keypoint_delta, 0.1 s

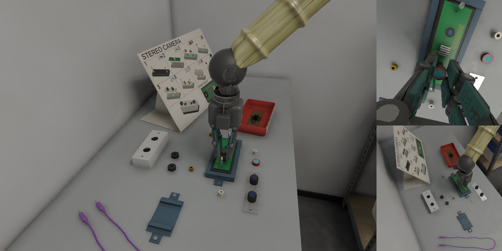R 79 430 547, 0 100 0, 96 0 -29, 19. Camera 498, -3 54 84, 100 5 0

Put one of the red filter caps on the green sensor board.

R500505500504501499496500502
